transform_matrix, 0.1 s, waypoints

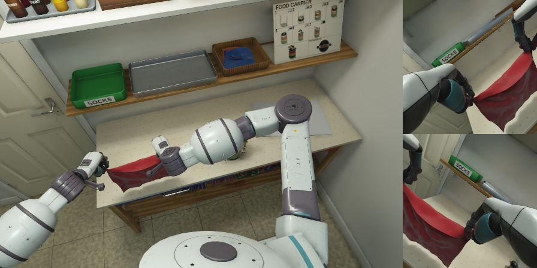R 623 76 1116, 23 3 -97, 96 16 23, 0, tips 21 55 152, 31 64 154, 5 64 155. L 620 338 1119, 23 -4 -97, -95 21 -24, 0, tips 20 -54 150, 30 -71 154, 6 -63 151. Base. Camera 46 22 2036, 57 -13 -81, -26 -97 -2
right matrix: -0.167 0.959 0.229 0.623 0.986 0.163 0.034 0.076 -0.004 0.231 -0.973 1.116; gripper: 0.000; thumb: 0.021 0.055 0.152; index: 0.031 0.064 0.154; middle: 0.005 0.064 0.155
left matrix: -0.218 -0.948 0.232 0.620 -0.976 0.213 -0.044 0.338 -0.008 -0.236 -0.972 1.119; gripper: 0.000; thumb: 0.020 -0.054 0.150; index: 0.030 -0.071 0.154; middle: 0.006 -0.063 0.151
base: 0.000 0.000 0.000

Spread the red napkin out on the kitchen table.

right matrix: -0.179 0.967 0.181 0.598 0.984 0.177 0.028 0.070 -0.005 0.183 -0.983 1.110; thumb: 0.025 0.078 0.142; index: 0.029 0.050 0.148; middle: 0.006 0.055 0.150
left matrix: -0.222 -0.957 0.185 0.595 -0.975 0.219 -0.033 0.332 -0.009 -0.188 -0.982 1.117; thumb: 0.024 -0.070 0.144; index: 0.029 -0.054 0.148; middle: 0.006 -0.061 0.151
